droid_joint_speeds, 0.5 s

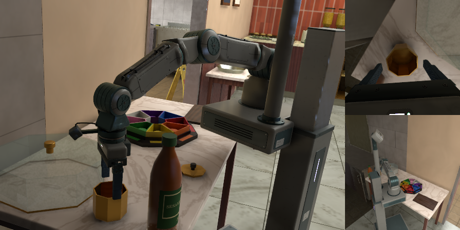R joints -87 74 13 41 -14 67 27, 41 707 88, 0 -1 -100, 94 -35 0, 104. Torso joints 601. Base. Camera -608 1177 541, 66 -69 -31, -70 -71 8

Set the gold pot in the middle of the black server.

[0.00, 0.07, 0.00, -0.01, 0.00, -0.08, -0.02, 0.06, 0.000, 0.000, 0.000, 0.000]
